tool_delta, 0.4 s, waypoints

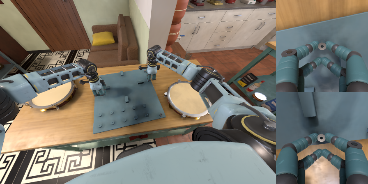R 96 525 498, 0 100 0, -9 0 100, 9, tips 18 -13 129, 19 12 130, -19 5 128, -19 -5 128. L -247 518 359, 0 100 1, -2 -1 100, 9, tips 18 13 130, 19 -12 130, -19 -5 128, -19 5 128. Base. Head -18 54. Camera 553, 0 82 58, 100 0 0

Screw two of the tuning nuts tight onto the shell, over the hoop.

R480492454500501491491t500514494i500477488m500482490r500518489 L446501442501501425491t500487495i500521490m500514493r500486493 B500500500
